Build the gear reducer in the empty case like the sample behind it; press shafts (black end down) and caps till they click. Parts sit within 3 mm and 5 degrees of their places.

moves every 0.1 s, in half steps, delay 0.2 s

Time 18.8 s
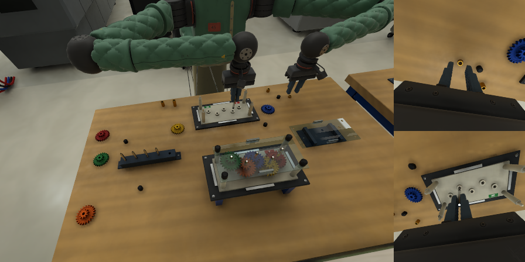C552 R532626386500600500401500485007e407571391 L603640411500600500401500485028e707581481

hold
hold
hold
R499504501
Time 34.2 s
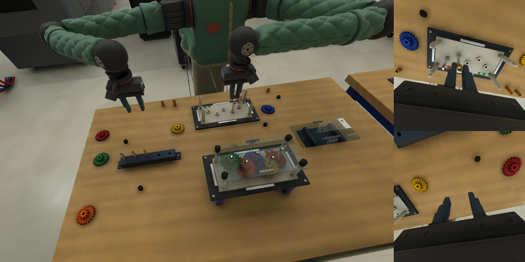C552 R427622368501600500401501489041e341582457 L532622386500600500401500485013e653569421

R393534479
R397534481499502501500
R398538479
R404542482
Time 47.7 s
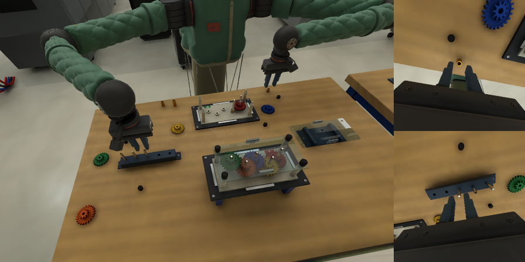C552 R448627330500600500401500485021e362578424 L580638422500600500401500485028e698580464

R501540501
R501518501
R501506504
hold
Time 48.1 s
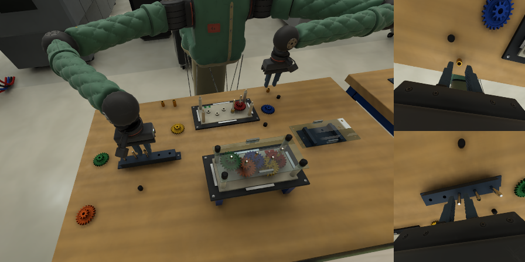C552 R448634330500600499401500485021e362580424 L580638422500600500401500485028e698581464

R503496503500500500479
hold
hold
hold
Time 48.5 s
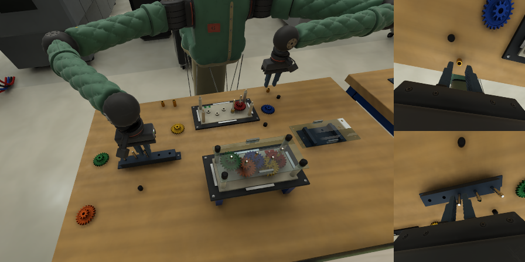C552 R448634330500600500401500485007e362580424 L580638422500600500401500485028e698581464

R501494501
R501474501
R503446503
R506414506
R513396513e514470486
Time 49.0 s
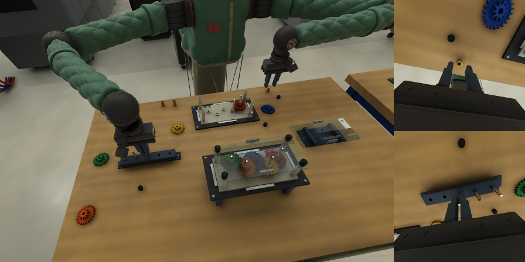C552 R448630330500600500401500485007e362579424 L580638422500600500401500485028e698581464

R532396527e519466482
R552410542e521468479
R570432557e523478478
R580450564e524482476
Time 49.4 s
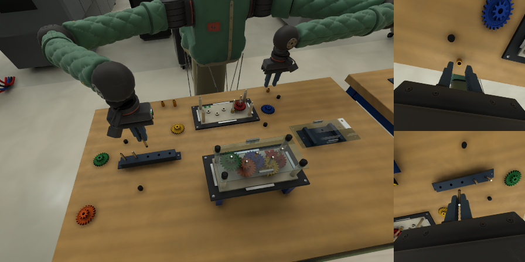C552 R456608336500600499401500485007e364572423 L580638422500600500401500485028e698580464

R586470570e527488473
R588482570e530490471
R590492572e533492468
R590498572e539488465
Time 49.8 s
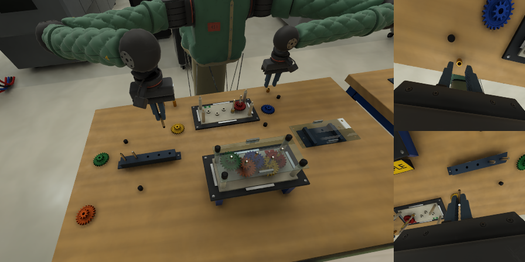C552 R471603348500600499401500485007e368569419 L580638422500600500401500485028e698580463

R591506573
R590510574
R590514574
R587520572
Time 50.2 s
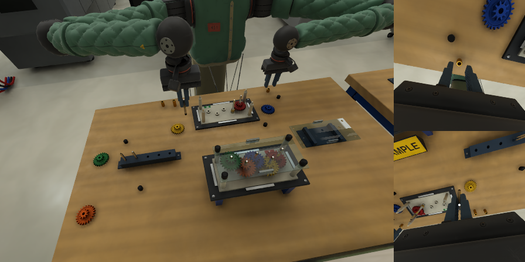C552 R491605365500600499401500485007e375567413 L580638422500600500401500485028e698580463

R584532569e553500457
R583542567
R570556557
R558568547
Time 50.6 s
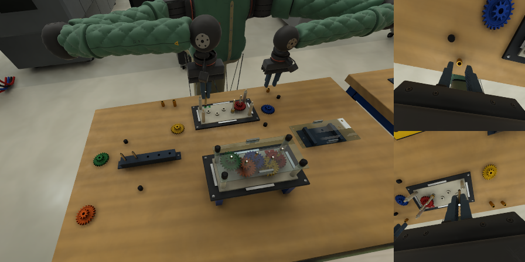C552 R508613378500600499401500485007e384566405 L580638422500600500401500485028e698580463

R535564530
R515550516
R504528507
hold
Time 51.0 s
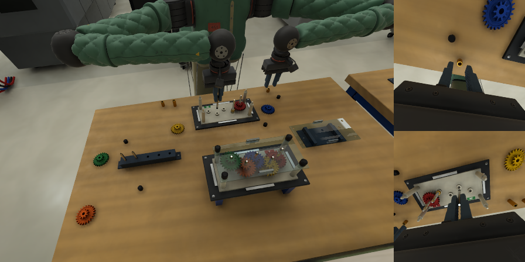C552 R515625383500600500401500485007e390572400 L580638422500600500401500485028e698580463

hold
hold
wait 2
R497498500
hold
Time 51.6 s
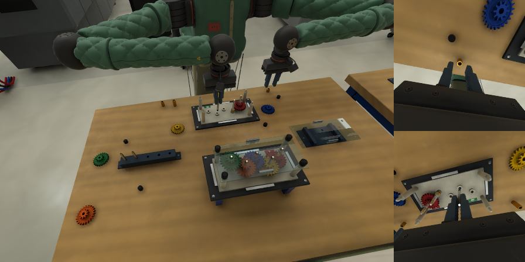C552 R515626383500600499401500485007e390572400 L580638422500600500401500485028e698580464

hold
R500496503
hold
R500498503e503498497
R500506503
R500512503
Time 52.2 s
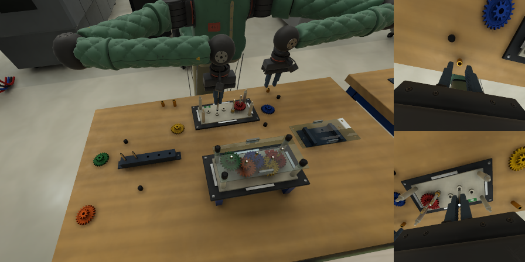C552 R515626383500600499401500485007e390572400 L580638422500600500401500485028e698580463

R500516503
R499514501
R499510501
R499512501
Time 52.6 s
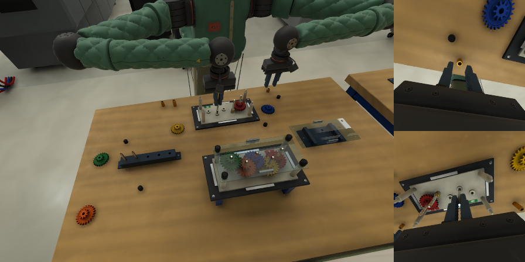C552 R515629383500600499401500485007e390573400 L580638422500600500401500485028e698580463

R500520503
R500526503
R499520501
hold
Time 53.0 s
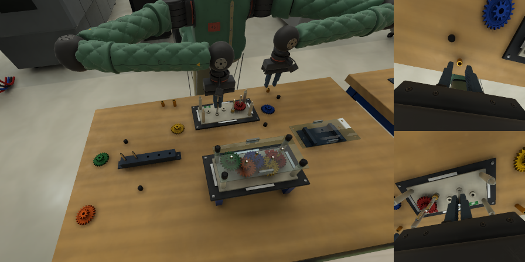C552 R515632383500600499401500485007e390575400 L580638422500600500401500485028e698580463

hold
R499506501
R499498501501500501510
hold
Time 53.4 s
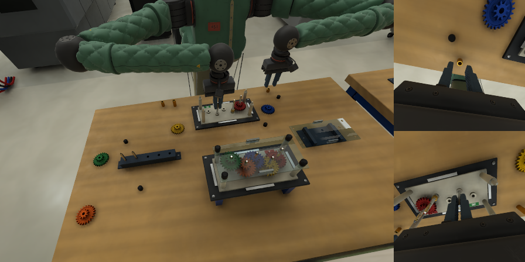C552 R515633383500600499401500485007e390575400 L580638422500600500401500485028e698580463

R500496503500500500500
hold
R500490503
R499472501
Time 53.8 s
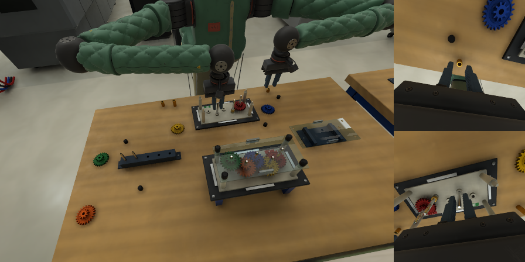C552 R515633383500600500401500485017e390575400 L580638422500600500401500485028e698580463

R499446501e503476500
R494418497e499462504
R487398493500500500504e499460507
R463398477e480464520
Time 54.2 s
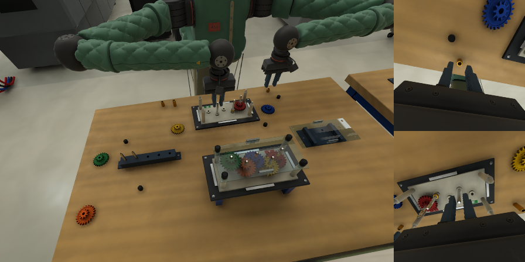C552 R515626383500600500401500485017e390570400 L580638422500600500401500485028e698580463

R441418463
R419444445
R410468440
R406488435
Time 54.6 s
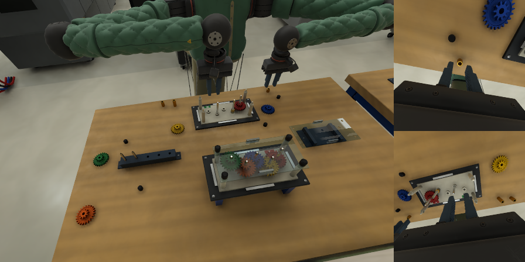C552 R506607377500600500401500485021e382565407 L580638422500600500401500485028e698580463

R404498434e453516538
R406508435e459516535
R406512435e461520532
R409516435e471520525
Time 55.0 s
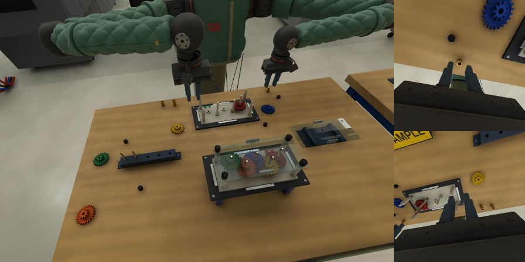C552 R484606362500600500401500485021e371568416 L580638422500600500401500485028e698580464

R407520434e471522525
R409520435e480518520
R410520437
R407522437
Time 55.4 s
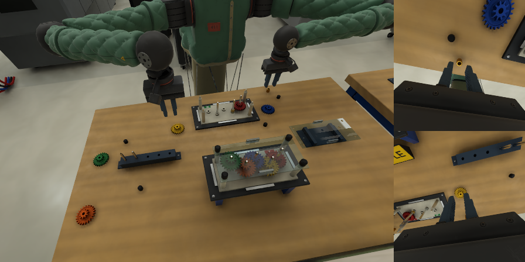C552 R465610348500600500401500485021e364571422 L580638422500600500401500485028e698580463

R410524437
R414532441
R423540447e497512503
R447544463
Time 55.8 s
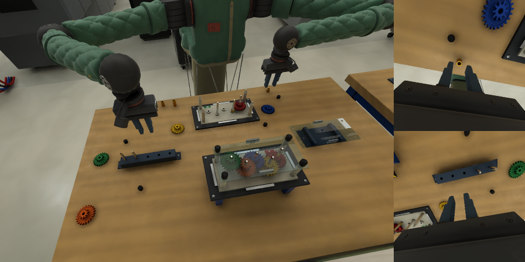C552 R448615336500600500401500485021e360575427 L580638422500600500401500485028e698580464

R472536480
R490522493
hold
hold
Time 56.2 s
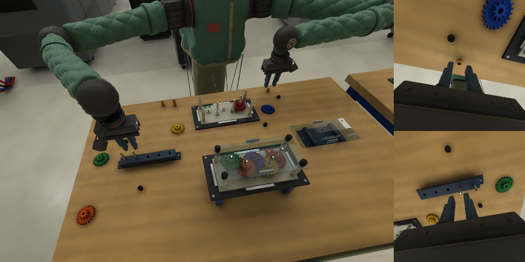C552 R438624329500600500401500485021e359577428 L580638422500600500401500485028e698581464

hold
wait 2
R504494504
hold
hold
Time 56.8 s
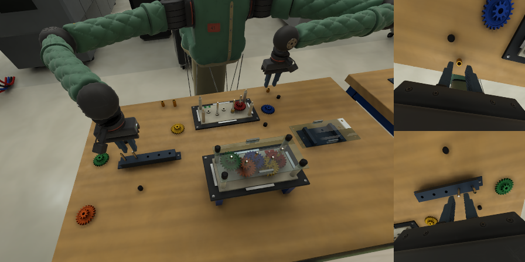C552 R438625329500600500401500485021e359577428 L580638422500600500401500485028e698581464

hold
R501516501
R501536501
R500546503
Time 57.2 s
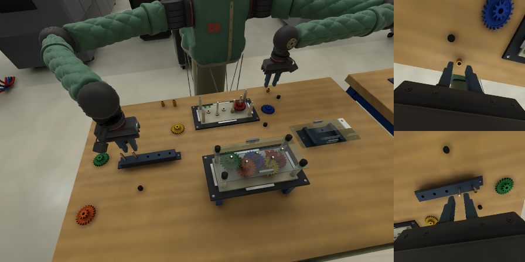C552 R439627329500600500401500485021e359578428 L580638422500600500401500485028e698581464

R500540503
R501522501
R503506503
hold
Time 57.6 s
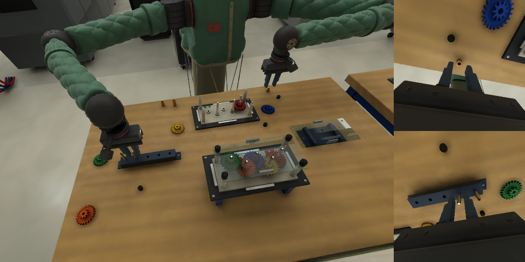C552 R438634329500600500401500485021e359581428 L580638422500600500401500485028e698581464

R501496504500500500479
hold
hold
hold
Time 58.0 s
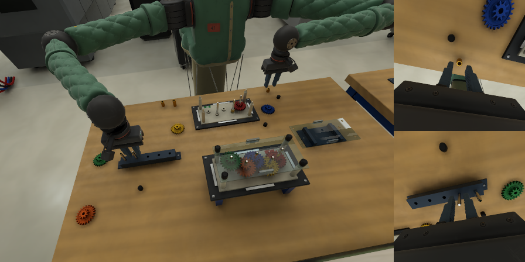C552 R438634329500600500401500485007e359581428 L580638422500600500401500485028e698581464

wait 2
R501492501
R501472501
R503448503
R507420507e510472490
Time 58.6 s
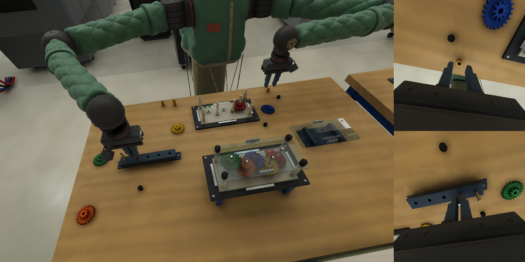C552 R438631329500600500401500485007e359580428 L580638422500600500401500485028e698581464

R515400513
R534396526
R552408539
R569430550
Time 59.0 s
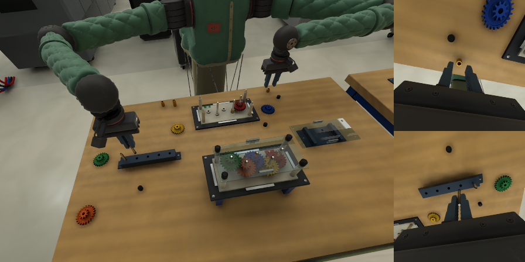C552 R443613332500600499401500485007e360574427 L580638422500600500401500485028e698581464

R579446557
R588460565e523482475
R590470566e524482473
R591478567e529484469
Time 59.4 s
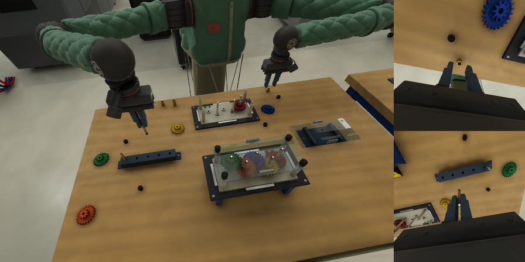C552 R457603342500600499401500485007e363570424 L580638422500600500401500485028e698581464

R593486569e537486464
R591490567
R591494567
R593498569
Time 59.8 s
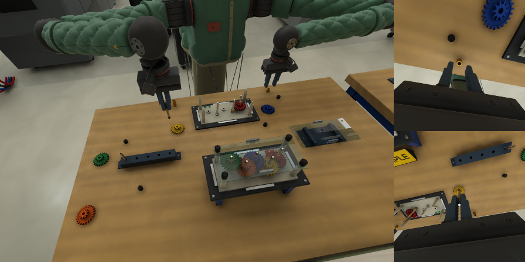C552 R478600357500600499401500485007e368567419 L580638422500600500401500485028e698580463

R591502567e550486457
R590506566
R591508567
R590518566
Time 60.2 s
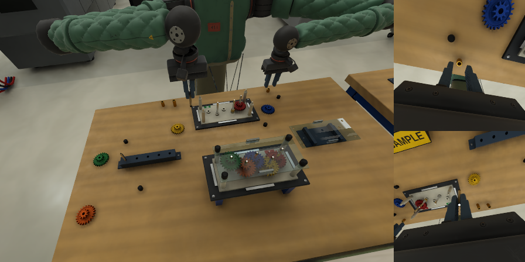C552 R494601369500600499401500485007e377564412 L580638422500600500401500485028e698580463

R588524565e563498453
R584538563e566502453
R576550557e563512455
R563566547e556526460
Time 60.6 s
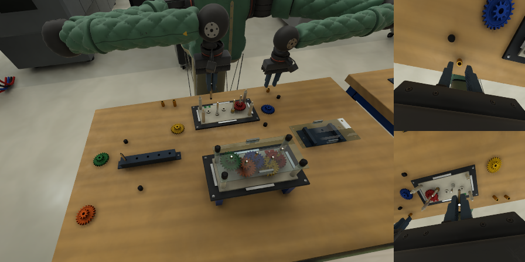C552 R514608383499600500401499485007e389563403 L580638422500600500401500485028e698580463

R549578539e546536467
R528570523e529536478
R511554511
R501524504
